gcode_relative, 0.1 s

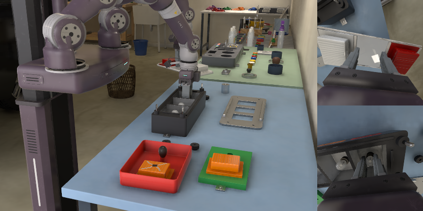R 365 176 49, -1 0 -100, 4 100 0, 22. L 305 389 132, 0 0 -100, -81 58 0, 62. Base. Camera 621 -1135 491, -26 91 -33, 96 27 0

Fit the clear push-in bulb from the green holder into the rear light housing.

T1 G91 G1 X-0.4 Y-0.1 Z-2.4 A0.0 B0.0 C0.0 S0.0
T2 G91 G1 X0.0 Y0.0 Z0.0 A0.0 B0.0 C0.0 S66.2
